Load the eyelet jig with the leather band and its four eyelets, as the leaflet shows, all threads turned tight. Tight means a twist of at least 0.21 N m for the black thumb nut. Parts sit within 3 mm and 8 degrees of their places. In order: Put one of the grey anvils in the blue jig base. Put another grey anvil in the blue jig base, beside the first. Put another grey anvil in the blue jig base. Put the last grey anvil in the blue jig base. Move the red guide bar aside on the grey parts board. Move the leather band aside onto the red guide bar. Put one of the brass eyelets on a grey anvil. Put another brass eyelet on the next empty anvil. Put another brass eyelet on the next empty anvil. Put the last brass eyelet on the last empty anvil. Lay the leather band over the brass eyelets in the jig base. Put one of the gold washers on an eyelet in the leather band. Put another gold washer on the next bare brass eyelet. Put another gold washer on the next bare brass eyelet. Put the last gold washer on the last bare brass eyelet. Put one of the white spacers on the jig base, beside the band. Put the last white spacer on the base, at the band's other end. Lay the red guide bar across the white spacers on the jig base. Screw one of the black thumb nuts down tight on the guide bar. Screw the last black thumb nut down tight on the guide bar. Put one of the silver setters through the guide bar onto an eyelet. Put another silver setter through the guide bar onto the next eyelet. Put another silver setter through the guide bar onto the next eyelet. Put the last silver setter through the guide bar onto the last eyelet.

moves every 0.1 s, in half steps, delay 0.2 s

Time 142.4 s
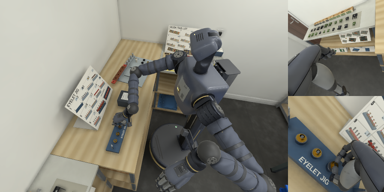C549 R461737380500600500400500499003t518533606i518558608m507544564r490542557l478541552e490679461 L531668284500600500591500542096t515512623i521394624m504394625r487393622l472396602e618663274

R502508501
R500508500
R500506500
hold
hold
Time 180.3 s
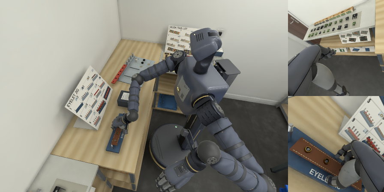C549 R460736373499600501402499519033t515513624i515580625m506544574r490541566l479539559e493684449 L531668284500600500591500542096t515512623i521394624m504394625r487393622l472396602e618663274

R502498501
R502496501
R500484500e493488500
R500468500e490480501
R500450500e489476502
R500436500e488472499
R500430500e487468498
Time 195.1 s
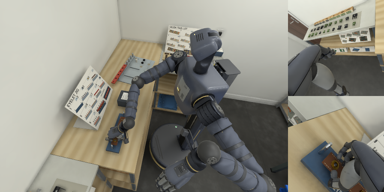C549 R456739353500600500400500492020t516523607i517572607m506543572r490540563l478540557e494680436 L531668284500600500591500542096t515512623i521394624m504394625r487393622l472396602e618663274

Ri500499500r500500502l500500501
Ri500498500m500500501l500500501
hold
Rl501499501
R500498500
R500496500
R500484500
R499466502
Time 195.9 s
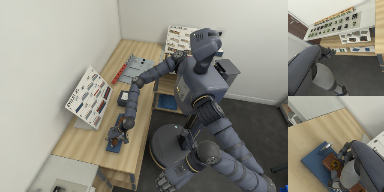C549 R456739353500600500400500492019t516523607i517571607m506543574r490540566l479539559e494680436 L531668284500600500591500542096t515512623i521394624m504394625r487393622l472396602e618663274

R501452510
R505442525e481472528
R511444548500502500500e477474552
R515454578501504498500e477482576
R519470597501506498500e484492593
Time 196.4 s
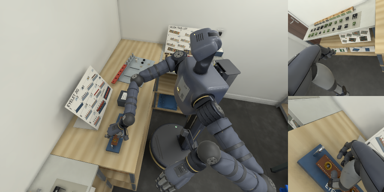C549 R457727357499600500400499492019t516523607i517571607m506543574r490540566l479539559e490674442 L531668284500600500591500542096t515512623i521394624m504394625r487393622l472396602e618663274

R521480608500510500500e492498598
R523490612501512498500e500502601
R523498612501512498500e507504601
R523500612501514498500e513504598
R523502612501514498500e519500597
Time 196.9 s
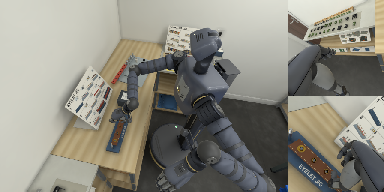C549 R463721387499600500400499501019t516523607i517571607m506543574r490540566l479539559e489674468 L531668284500600500591500542096t515512623i521394624m504394625r487393622l472396602e618663274

R523502612501514498500e525498599
R525502613501514498500e532494599
R523500612501514498500e540492599
R523500612501514498500e547488599
R523500612500514500500e553484596
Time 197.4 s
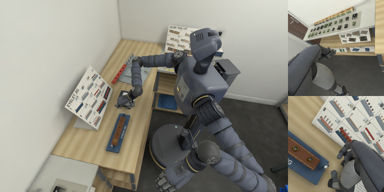C549 R469721417500600500401500514019t516523607i517571607m506543574r490540566l479539559e496673495 L531668284500600500591500542096t515512623i521394624m504394625r487393622l472396602e618663274

R523502612500514500500e562478595
R523502612501512498500
R522500611501512498500
R522500611501514498500
R524500610500514500500
